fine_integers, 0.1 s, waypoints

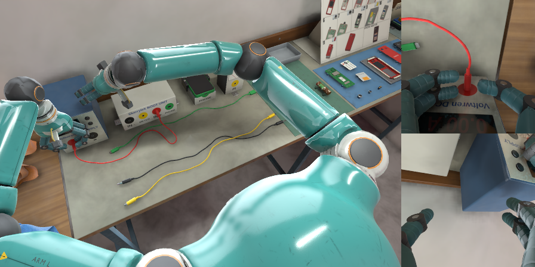R 636 169 1045, 70 27 -66, -32 95 5, 100, tips 0 -59 145, 12 61 146, -12 57 146. L 582 316 920, 4 -2 -100, 12 99 -1, 23, tips 0 20 129, 12 -19 131, -12 -20 131. Base. Camera 48 191 1531, 49 -31 -82, -53 -85 0
63560,16916,104512,-3521,22700,2243,10034,0,-5857,14537,1151,6077,14618,-1152,5697,14615,58250,31594,91984,1914,30932,-223,2259,0,2027,12921,1152,-1911,13081,-1151,-1973,13073,0,0,0

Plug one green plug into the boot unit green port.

59577,11452,103543,-816,23731,2094,10005,0,-5834,14500,1151,5803,14614,-1151,5746,14608,56099,30220,93513,-1922,31036,-204,2234,0,2055,12956,1151,-1992,13061,-1151,-1918,13074,-12,4,2
